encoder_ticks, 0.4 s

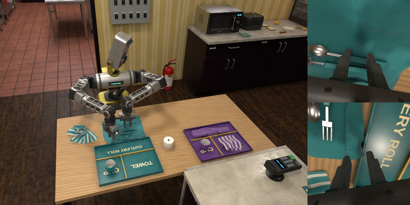R joints 109 18 -110 65 -68 86 -72, 550 -113 68, 0 0 -100, 91 42 0, 28. L joints 111 15 -108 93 110 -78 72, 430 19 36, 0 0 -100, 0 100 0, 28. Torso joints 289. Base. Camera 1707 -229 1178, -77 26 -58, 29 95 4
3286,2252,802,2783,1275,3025,1230,28,3306,2220,821,3101,3296,1162,2870,28,289,0,0,2048

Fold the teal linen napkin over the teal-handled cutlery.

3282,2240,789,2759,1282,3018,1390,28,3296,2218,815,3118,3283,1177,2890,28,289,0,0,2048
